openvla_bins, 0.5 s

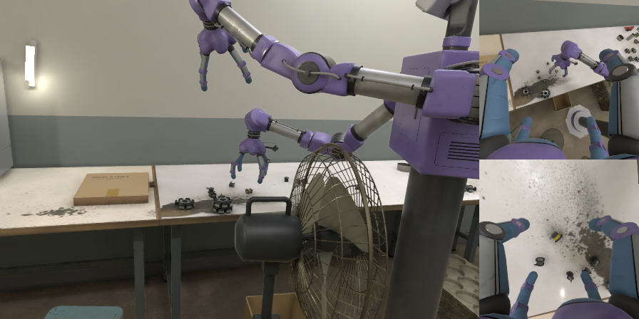R 48 69 1660, -10 96 27, -85 6 -53, 155, tips 0 -88 179, 88 0 179, 0 87 179, -87 0 179. L -52 -329 1234, 17 53 83, 65 -70 30, 195, tips 0 110 179, 110 0 179, 0 -110 179, -110 0 179. Camera 1342, 5 -97 -25

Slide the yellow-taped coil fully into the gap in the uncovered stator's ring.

132 141 139 124 128 121 203 128 128 128 128 128 128 128 128 128 128 128 128 128 128 128 128 128 128 255 128 128 128 128 128 128 128 128 128 128 128 128
